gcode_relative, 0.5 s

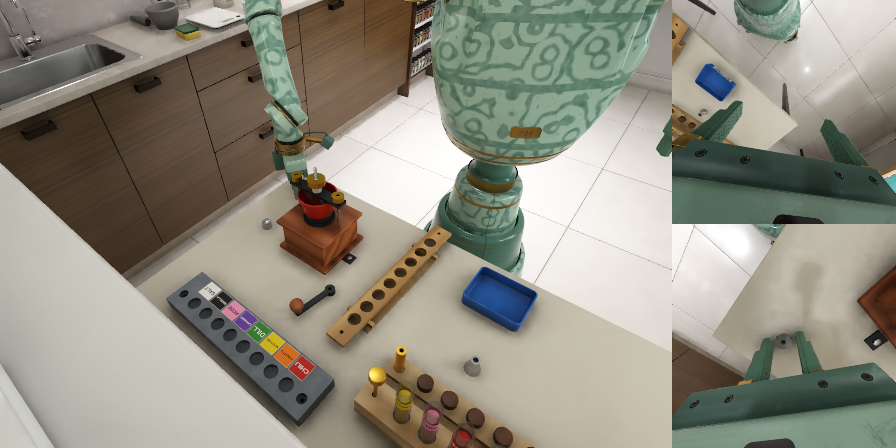R 148 -493 12, 0 1 -100, 93 38 0, 32. L 362 181 308, 0 1 -100, 0 100 1, 110. Base. Camera 917 -272 654, -71 -12 -70, -13 99 -4

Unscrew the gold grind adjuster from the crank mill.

T1 G91 G1 X3.3 Y-0.1 Z66.4 A0.0 B0.1 C-1.4 S32.5
